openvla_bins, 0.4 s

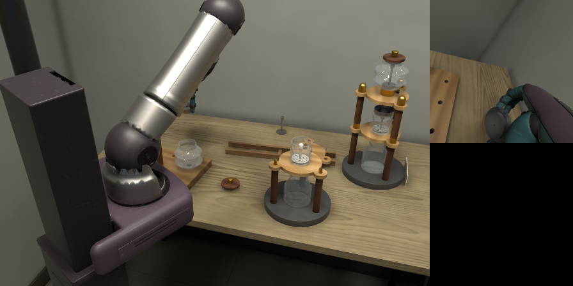R -96 -129 1494, 4 85 53, -57 -42 70, 51, tips 15 13 124, 24 79 125, 6 79 125, -10 42 56, -22 41 51. Base. Camera 848, -3 -85 -52

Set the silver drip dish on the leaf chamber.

181 135 72 127 132 129 96 128 128 128 128 128 128 128 128 128 128 128 128 128 128 128 128 128 128
